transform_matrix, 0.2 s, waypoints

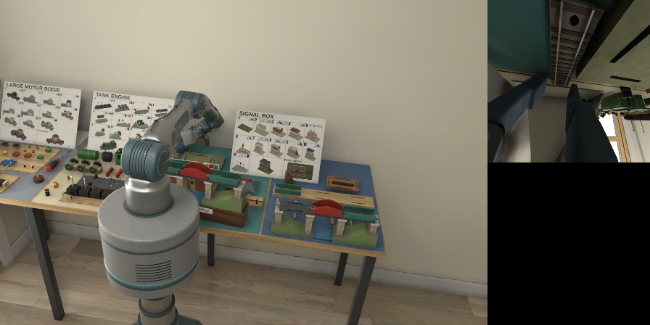R 707 -162 26, 13 71 -69, -93 33 17, 39. Base. Camera -1202 -16 1102, 83 -21 -52, -22 -97 5
matrix: -0.355 -0.926 0.126 0.707 -0.621 0.335 0.709 -0.162 -0.699 0.173 -0.694 0.026; gripper: 0.039
base: 0.000 0.000 0.000

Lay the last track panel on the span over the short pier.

matrix: -0.356 -0.926 0.126 0.706 -0.621 0.335 0.708 -0.162 -0.698 0.174 -0.695 0.021
